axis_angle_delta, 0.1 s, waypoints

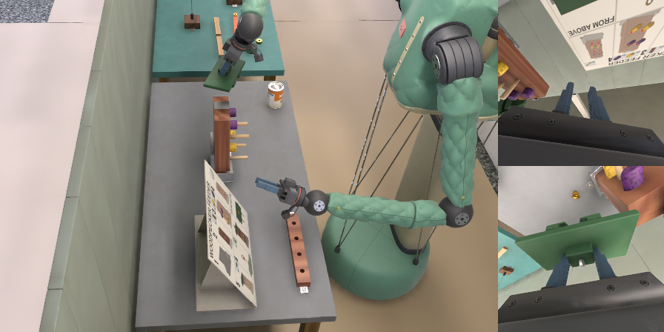R 770 -49 354, 38 -16 -91, 37 93 0, 43. L 673 370 192, 93 -18 33, -1 87 50, 27. Camera 856 1574 1527, -8 -69 -72, -100 8 4

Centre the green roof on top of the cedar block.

right position: -1.6 2.4 1.0; rotation: 0.02 0.03 1.00 4.0; gripper: 3.3
left position: 0.0 0.0 0.0; rotation: 0.07 1.00 -0.03 0.8
